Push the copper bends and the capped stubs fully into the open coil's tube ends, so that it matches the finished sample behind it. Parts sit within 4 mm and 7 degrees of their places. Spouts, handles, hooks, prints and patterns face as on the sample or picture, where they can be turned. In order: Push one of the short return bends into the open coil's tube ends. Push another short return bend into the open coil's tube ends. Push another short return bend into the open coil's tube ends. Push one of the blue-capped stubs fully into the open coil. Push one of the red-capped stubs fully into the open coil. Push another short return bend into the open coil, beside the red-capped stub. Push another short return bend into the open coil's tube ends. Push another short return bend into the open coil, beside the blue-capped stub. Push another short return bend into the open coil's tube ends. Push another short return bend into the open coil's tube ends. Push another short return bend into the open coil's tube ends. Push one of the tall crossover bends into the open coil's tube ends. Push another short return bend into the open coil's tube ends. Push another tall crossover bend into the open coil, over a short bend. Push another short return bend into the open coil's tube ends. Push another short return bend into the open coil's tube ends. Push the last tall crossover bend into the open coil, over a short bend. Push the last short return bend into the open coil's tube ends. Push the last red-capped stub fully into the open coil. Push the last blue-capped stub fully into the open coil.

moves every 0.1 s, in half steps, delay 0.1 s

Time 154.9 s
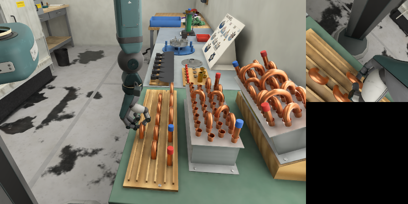C532 R491606383560580495420560507001t518534605i518557608m507544566e474459384

R583402514i504482488m500501498
R605414518
R618434519
R621460521
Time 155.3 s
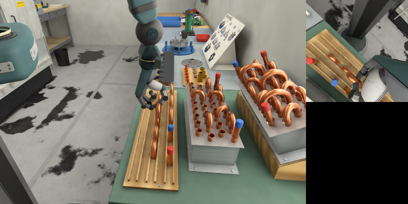C532 R508587385560580495420560507002t518534605i518557608m507545563e466447381

R621484521
R621496521
R616500519
R601504517
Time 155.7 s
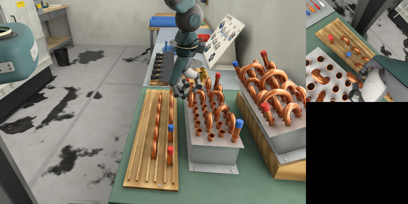C532 R534581390559580494420559507002t518534605i518557608m507545563e471454381

R581508515
R551514508
R524516504
hold
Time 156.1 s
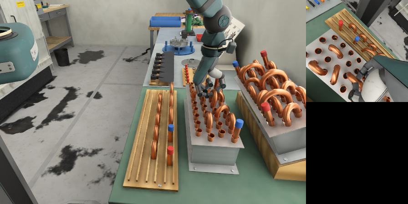C532 R552583393559580494420559507002t518535605i518557608m507545563e478467382

R502502501
hold
R500500500
hold
hold
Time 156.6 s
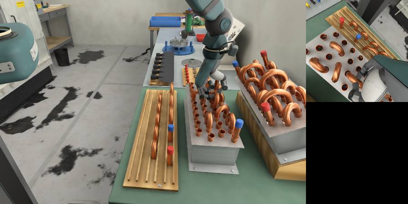C532 R553584393560580494420560507002t518535605i518557608m507545563e479468382

R499500497501502498500
R499502497502504496500
R499508497502506496500
R499512497502506496500
R501512498
